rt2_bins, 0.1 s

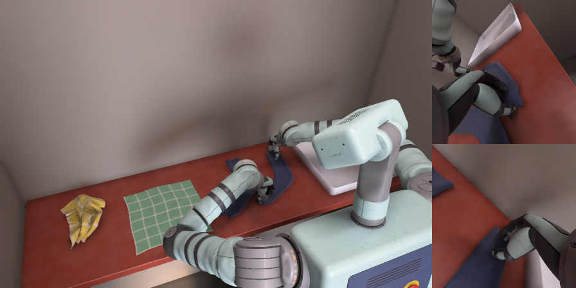R 657 -131 13, 0 0 -100, 99 -12 0, 27, tips 12 20 104, 18 59 105, 4 59 105. L 461 9 13, 0 -1 -100, -45 89 -1, 27, tips 12 -20 104, 17 -59 105, 4 -59 105. Base. Camera -272 462 947, 73 -27 -63, -36 -93 -1

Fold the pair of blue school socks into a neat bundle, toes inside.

0 128 128 128 128 128 128 194 128 128 128 128 128 128 128 128 128 128 128 128 128 128 128 196 128 128 128 128 128 128 128 128 128 128 128 128
